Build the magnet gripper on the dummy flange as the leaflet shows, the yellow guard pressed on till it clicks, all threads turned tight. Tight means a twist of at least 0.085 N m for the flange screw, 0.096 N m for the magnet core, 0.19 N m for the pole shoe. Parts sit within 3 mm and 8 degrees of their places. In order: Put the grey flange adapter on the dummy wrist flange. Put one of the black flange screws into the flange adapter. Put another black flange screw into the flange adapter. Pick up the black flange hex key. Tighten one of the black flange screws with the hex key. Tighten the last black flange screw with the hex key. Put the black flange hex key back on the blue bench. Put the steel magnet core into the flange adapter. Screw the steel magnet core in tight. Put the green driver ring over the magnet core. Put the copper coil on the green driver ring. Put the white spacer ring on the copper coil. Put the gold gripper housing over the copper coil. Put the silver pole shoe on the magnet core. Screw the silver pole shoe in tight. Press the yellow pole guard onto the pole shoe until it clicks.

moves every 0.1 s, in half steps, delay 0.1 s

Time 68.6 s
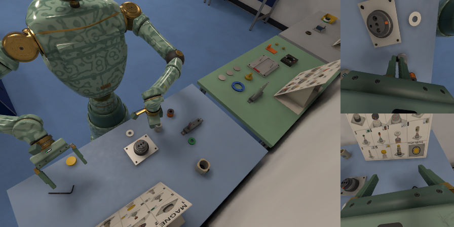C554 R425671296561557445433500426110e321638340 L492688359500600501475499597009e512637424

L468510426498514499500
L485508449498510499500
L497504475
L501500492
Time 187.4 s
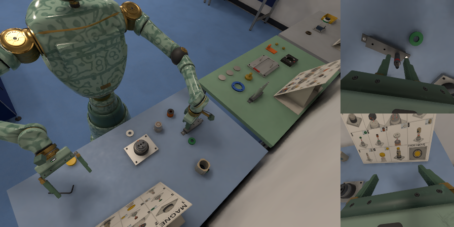C554 R430674290561557445433500426110e327627333 L546700376500600500440500420015e524642444

hold
L499498502
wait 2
L500484500
L496472499500494500500
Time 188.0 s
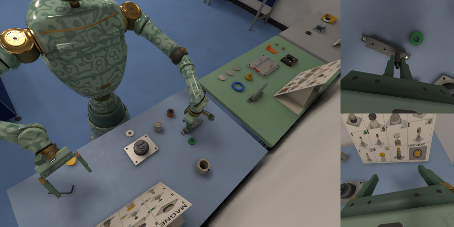C554 R430674290561557445433500426110e327627333 L546699376500600500440500420015e525641444

L482472491500464500500
L468478482499434502500
L458482476499416502500
L454484474500406500500
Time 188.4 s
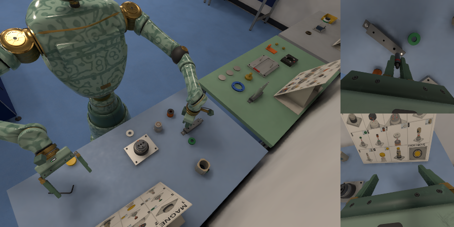C554 R430674290561557445433500426110e327627333 L540694372500600500479500402015e524639442

L454484474500404500500
L454484474498404499500
L452484474498402499500
L454484474499402502500
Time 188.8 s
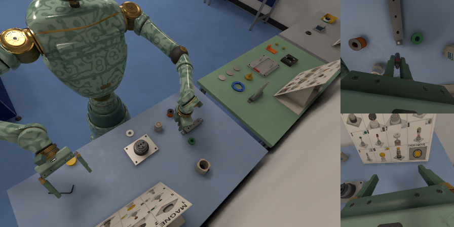C554 R430674290561557445433500426110e327627333 L530691366501600500551500414015e523636438

L452484473499404502500
L454484474497402501500
L452484473497402501500
L452484474499404502500
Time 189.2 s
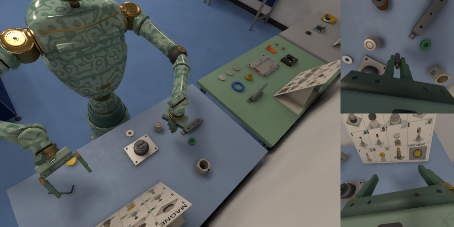C554 R430674290561557445433500426110e327627333 L519688360500600500596500471015e520632432

L454484474499404502500
L454486474499402502500
L452484474497402501500
L452484475498404499500
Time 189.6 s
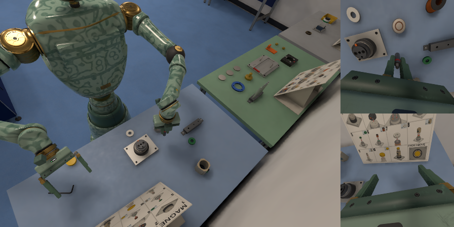C554 R430674290561557445433500426110e327627333 L509685354500600500590500543015e516627426

L452484475499402502500
L454484474499402502500
L454486474497404501500
L452486474498404499500
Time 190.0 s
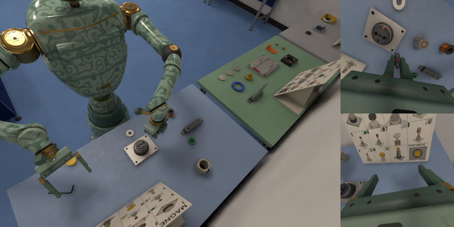C554 R430674290561557445433500426110e327627333 L499683348500600500537500593015e511622419

L452484475499404502500
L457484477497410501500
L475490486498444499500
L491496496500480500500
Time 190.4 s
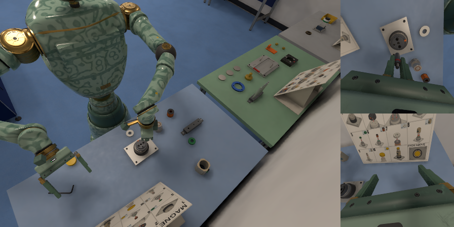C554 R430674290561557445433500426110e327627333 L491680344500600500478500597015e505618414

hold
hold
hold
L478510496
L458522493501500503500
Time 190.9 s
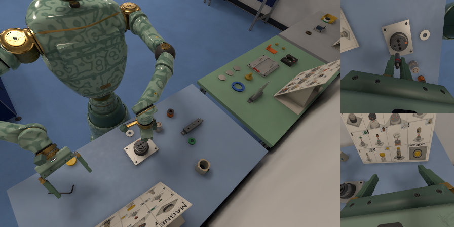C554 R430674290561557445433500426110e327627333 L490680343500600500476500597015e503618413

L466522494
L487516500
L499514502
L502514501
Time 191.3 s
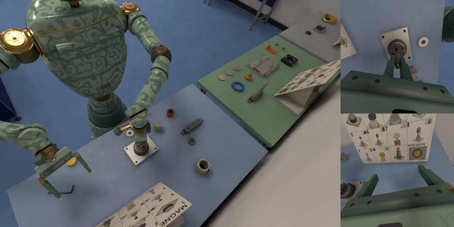C554 R430674290561557445433500426110e327627333 L485685342499600501476499597015e501621411

L498514499
L497512501
L499506502
hold
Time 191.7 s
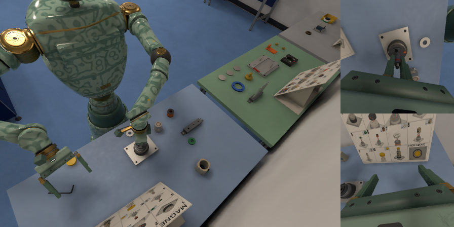C554 R430674290561557445433500426110e327627333 L485688342499600501476499597015e500622411

hold
hold
L498500499498548499500
L500500500500594500500e499508502
